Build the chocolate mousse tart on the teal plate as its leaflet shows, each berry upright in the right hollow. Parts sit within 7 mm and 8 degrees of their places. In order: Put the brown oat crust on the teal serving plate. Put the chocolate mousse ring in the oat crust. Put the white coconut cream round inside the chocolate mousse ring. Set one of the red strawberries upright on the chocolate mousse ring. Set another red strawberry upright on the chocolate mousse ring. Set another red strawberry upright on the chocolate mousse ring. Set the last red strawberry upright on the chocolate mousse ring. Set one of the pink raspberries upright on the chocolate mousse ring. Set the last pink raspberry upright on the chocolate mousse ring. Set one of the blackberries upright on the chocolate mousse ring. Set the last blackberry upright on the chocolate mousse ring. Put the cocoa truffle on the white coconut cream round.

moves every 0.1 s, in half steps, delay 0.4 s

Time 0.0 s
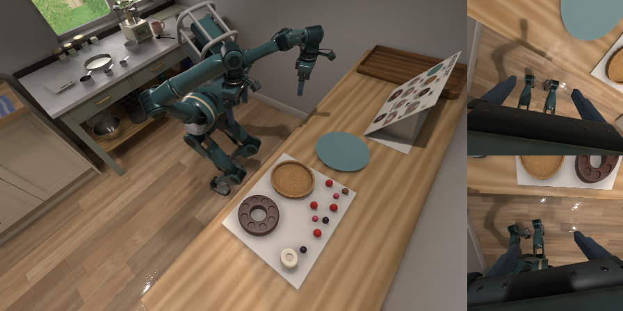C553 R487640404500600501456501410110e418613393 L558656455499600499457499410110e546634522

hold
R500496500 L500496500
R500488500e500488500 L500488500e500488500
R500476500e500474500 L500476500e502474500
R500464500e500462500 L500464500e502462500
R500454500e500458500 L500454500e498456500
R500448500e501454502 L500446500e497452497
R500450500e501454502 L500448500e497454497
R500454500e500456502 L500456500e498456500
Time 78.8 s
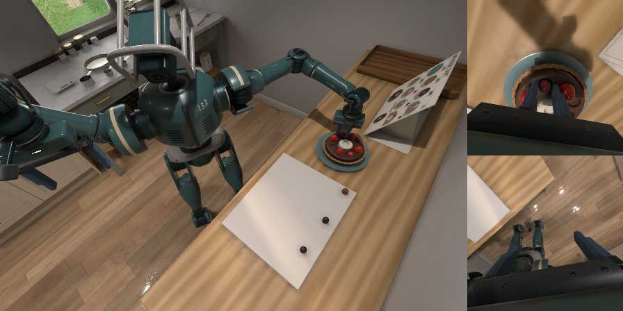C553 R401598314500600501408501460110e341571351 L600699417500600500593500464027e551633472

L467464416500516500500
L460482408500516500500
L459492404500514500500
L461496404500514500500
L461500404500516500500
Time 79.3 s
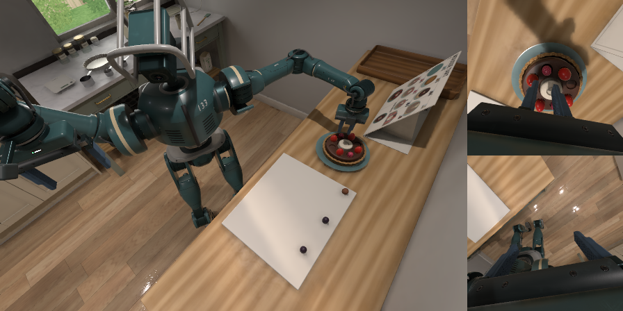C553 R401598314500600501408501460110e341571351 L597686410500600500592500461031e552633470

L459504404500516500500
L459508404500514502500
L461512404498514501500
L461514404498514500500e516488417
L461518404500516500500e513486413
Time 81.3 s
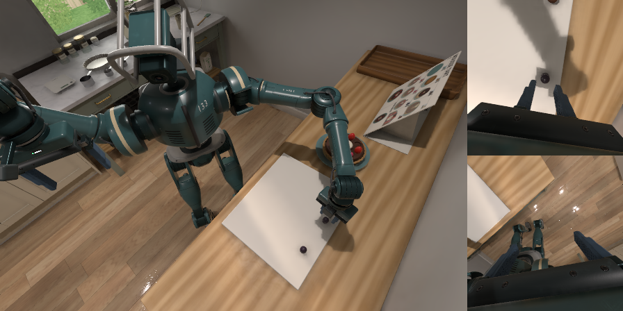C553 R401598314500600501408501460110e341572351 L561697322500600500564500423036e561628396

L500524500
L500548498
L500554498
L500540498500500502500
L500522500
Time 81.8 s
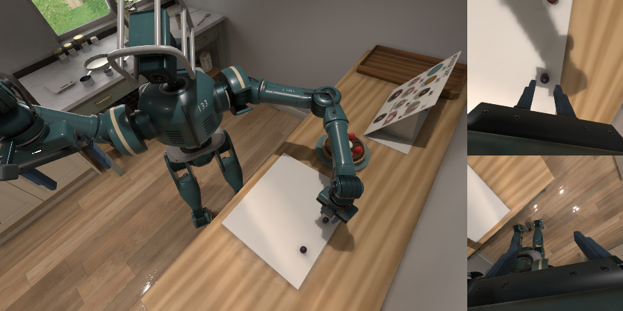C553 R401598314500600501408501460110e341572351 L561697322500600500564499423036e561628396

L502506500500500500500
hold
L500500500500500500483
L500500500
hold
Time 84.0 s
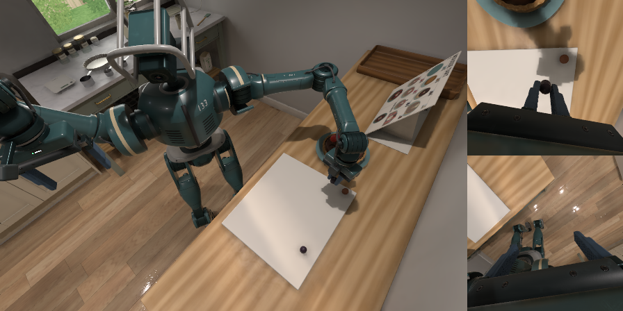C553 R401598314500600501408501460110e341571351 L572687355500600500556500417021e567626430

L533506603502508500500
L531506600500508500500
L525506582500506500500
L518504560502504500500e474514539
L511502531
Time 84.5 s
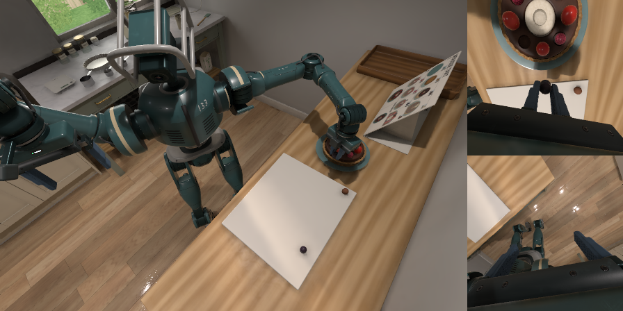C553 R401598314500600501408501460110e341571351 L581686383500600500550500413021e561630456

hold
hold
hold
hold
L500500500
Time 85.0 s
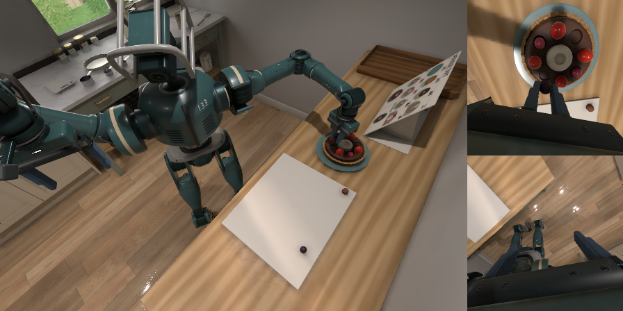C553 R401598314500600501408501460110e341571351 L586687402500600500545500411021e553633469

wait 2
L500522500
L500542500
L500550500
L500546500
L500532500
L500516500498500500506
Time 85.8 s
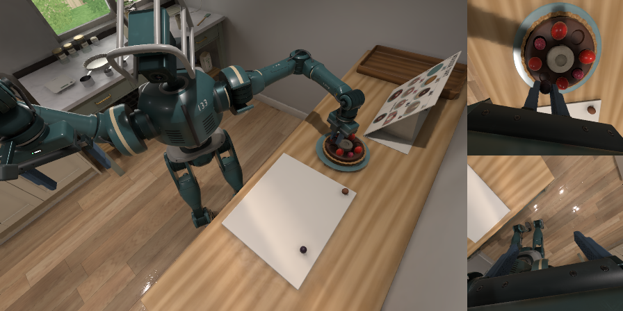C553 R401598314500600501408501460110e341571351 L586690402500600500546500411021e553633469

hold
hold
hold
hold
hold
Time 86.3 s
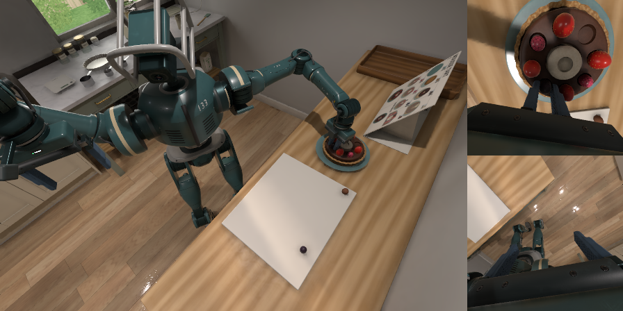C553 R401598314500600501408501460110e341571351 L587699402500600500546500411027e553632469

L500468500
L498438493
L483432467500502500500
L468446437502504500509
L461466414502504500500
L457484405
L453494404500502500500
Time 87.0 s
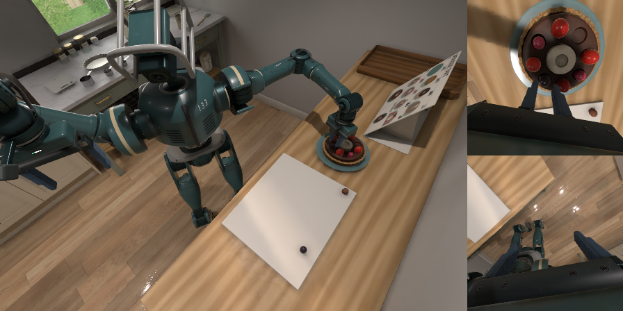C553 R401598314500600501408501460110e341571351 L586691401500600499546499411027e553632469

L453496404500504500500
L454498402498504500500
L454500402498504500500e520484410
L453504404500504500500e514478407
L456508403500504500500e509484401
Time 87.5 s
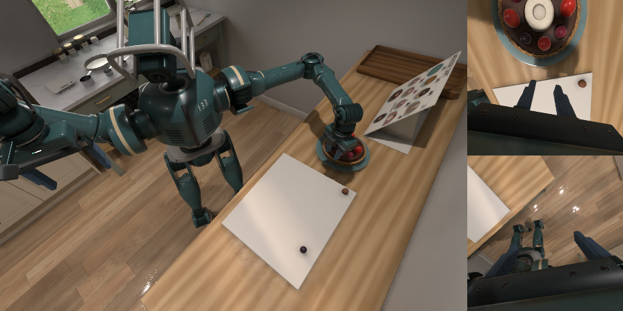C553 R401598314500600501408500460110e341571351 L575684377500600500543500410036e561629454

L455512405e503490404
L453514404498504501500
L455514405498504500500
L455516405500504500500
L455518405500504500500
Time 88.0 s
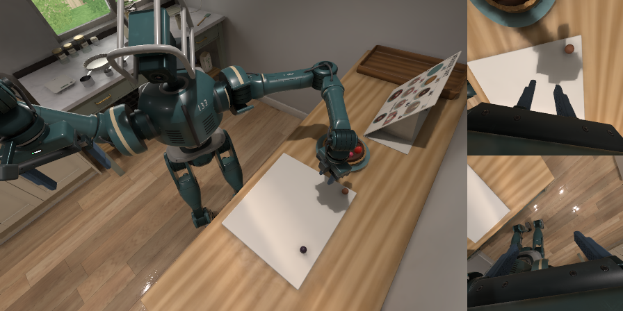C553 R401598314500600501408501460110e341571351 L563685351500600501540500408036e567625429

L453520404
L453522404498504500500
L455522405
L457524407498504500500
L458522412
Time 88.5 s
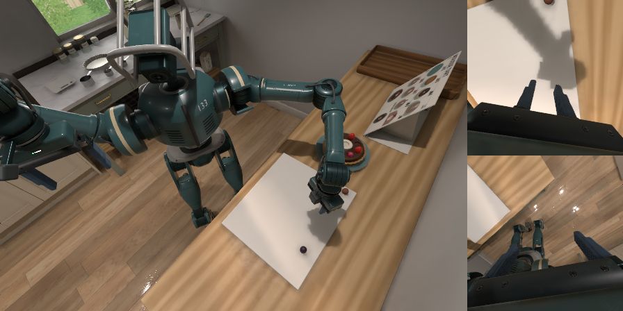C553 R401598314500600501408500460110e341571351 L550690326500600501537501407036e563625402

L464520428500502500500
L476514447500502500500
L488508472498502500500
hold
L502498499
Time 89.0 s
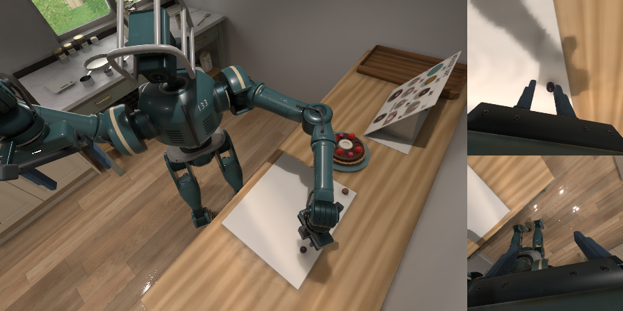C553 R401598314500600501408500460110e341571351 L539696301500600501534501406036e550629377

hold
hold
hold
hold
L500524502
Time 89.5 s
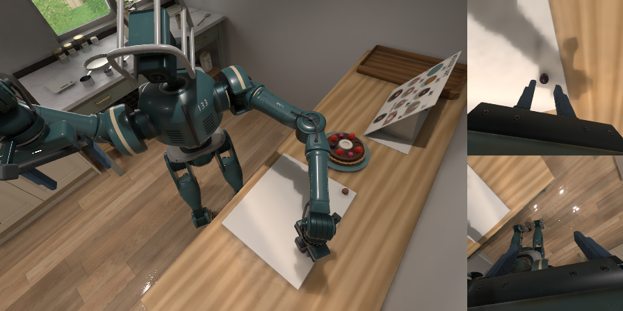C553 R401598314500600501408501460110e341571351 L536697296500600500533500406036e544631370

L498548501
L498552501
L500540500
L500522500
hold
hold
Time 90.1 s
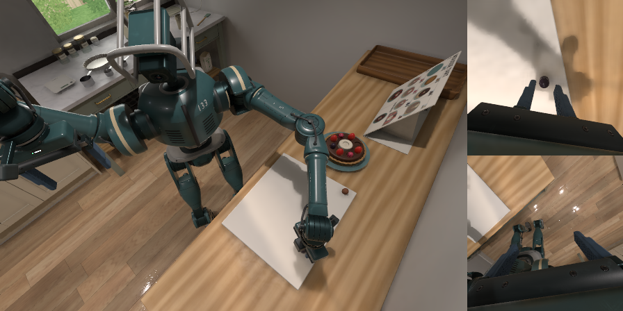C553 R401598314500600501408501460110e341571351 L536703296500600500533500406036e543633370

L500500500500500500483
hold
hold
hold
hold
hold
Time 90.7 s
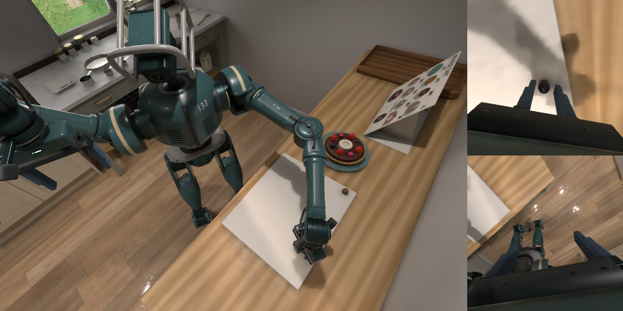C553 R401598314500600501408501460110e341571351 L536707296500600500533500406035e542636369

L500466500500500500497
L505434505
L520422527
L538436554500498500500e550456557
L556456575
L564474585
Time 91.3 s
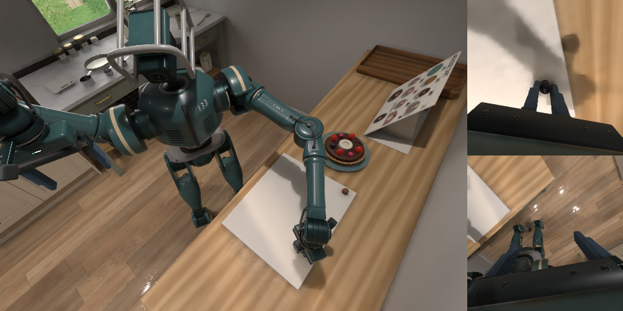C553 R401598314500600501408501460110e341571351 L536705296500600500533500406022e543635369

L565484590502498500500
L565486590
L565488588502498500500
L565490588
L565492590500498500500
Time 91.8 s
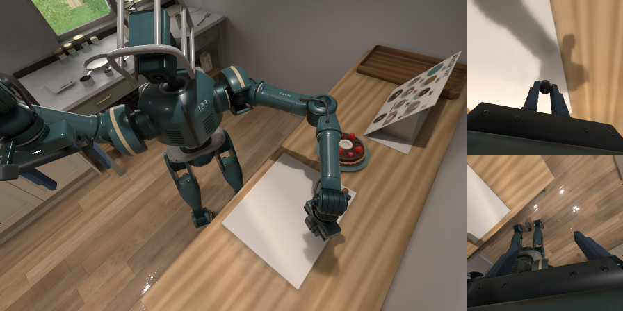C553 R401598314500600501408501460110e341571351 L547690311500600499534499406022e556625385

L565492590500496500500
L565494588
L565496588502498500500
L565498590
L565500590500498500500
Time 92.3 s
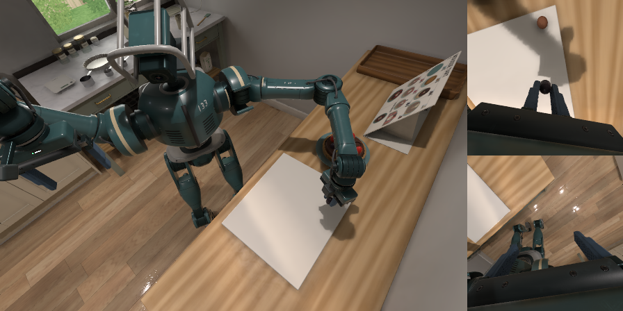C553 R401598314500600501408501460110e341571351 L564687335500600500536500407022e565625410

L565500588
L565500588502498500500
L565502590502496500500
L565504590
L565502590500498500500
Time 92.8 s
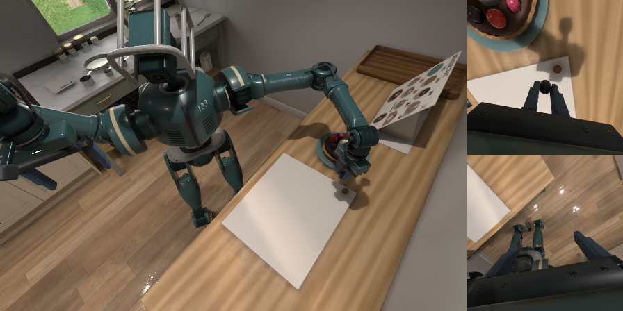C553 R401598314500600501408501460110e341571351 L581686359500600500538500407022e566627433

L565502588
L563504587500498500500
L560506584
L551504570500498500500
L539502551
